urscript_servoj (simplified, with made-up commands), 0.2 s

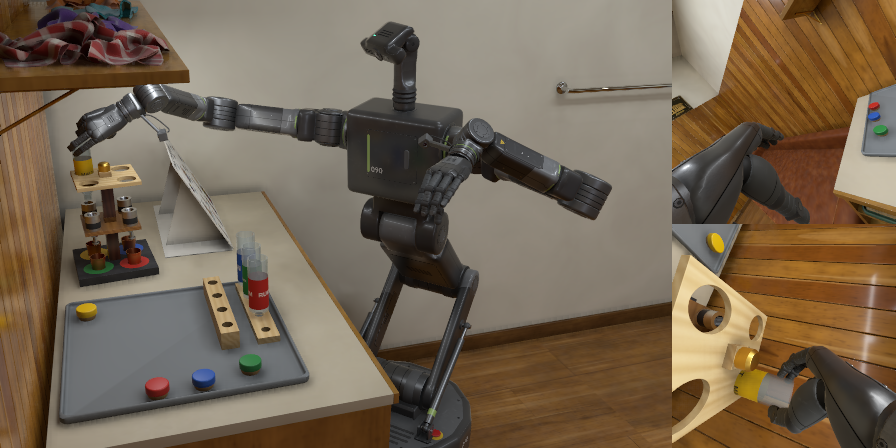R joints 103 70 -78 76 46 -65 -23, 568 -646 1148, 13 -81 -58, 98 18 -3, 39, tips 16 19 124, 24 73 125, 6 73 125, -11 43 56, -22 42 51. L joints 76 70 -45 128 49 -75 53, 497 288 1136, 49 0 -87, -87 0 -49, 96, tips 15 12 123, 21 -106 124, 4 -106 125, -13 -107 122, -28 -104 102. Torso joints 266. Base. Camera 1766 796 1665, -80 -46 -38, -50 86 1
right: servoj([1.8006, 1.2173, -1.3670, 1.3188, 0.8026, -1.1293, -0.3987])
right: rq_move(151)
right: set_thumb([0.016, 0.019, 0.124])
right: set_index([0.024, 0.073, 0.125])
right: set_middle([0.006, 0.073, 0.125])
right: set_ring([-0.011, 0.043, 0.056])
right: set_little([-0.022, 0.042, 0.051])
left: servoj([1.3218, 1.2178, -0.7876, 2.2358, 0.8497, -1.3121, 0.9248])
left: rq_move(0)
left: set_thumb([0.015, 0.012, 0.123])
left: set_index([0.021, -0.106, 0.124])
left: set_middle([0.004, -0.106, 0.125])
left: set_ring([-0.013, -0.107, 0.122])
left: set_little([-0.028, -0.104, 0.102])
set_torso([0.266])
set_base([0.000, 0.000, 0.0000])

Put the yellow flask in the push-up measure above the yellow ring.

right: servoj([1.7756, 1.2286, -1.3703, 1.3326, 0.7943, -1.1102, -0.3767])
right: rq_move(190)
right: set_thumb([0.016, 0.041, 0.119])
right: set_index([0.022, 0.062, 0.123])
right: set_middle([0.006, 0.061, 0.122])
right: set_ring([-0.010, 0.042, 0.056])
set_base([0.000, 0.000, 0.0002])
